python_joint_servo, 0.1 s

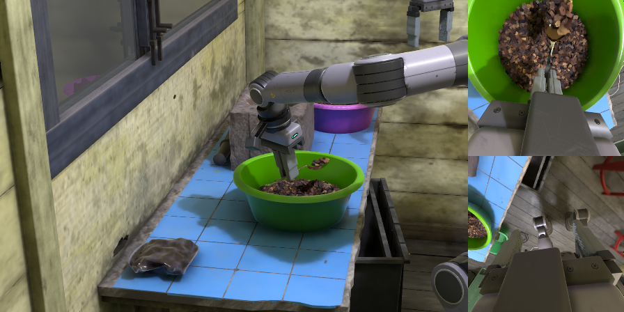R joints 113 -6 -88 70 -68 97 -102, 396 77 332, 0 0 -100, 0 -100 0, 94. L joints 78 94 -92 88 109 -76 -91, 336 537 112, 4 -29 -96, -99 -17 0, 8. Torso joints 163. Camera -940 1460 747, 80 -49 -35, -53 -85 -3
right.servo_j([1.976, -0.109, -1.541, 1.227, -1.185, 1.688, -1.777])
right.gripper.move(0.094)
left.servo_j([1.359, 1.633, -1.608, 1.536, 1.899, -1.320, -1.581])
left.gripper.move(0.008)
torso.move(0.163)

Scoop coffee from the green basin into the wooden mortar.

left.servo_j([1.376, 1.643, -1.581, 1.483, 1.980, -1.385, -1.641])
left.gripper.move(0.000)
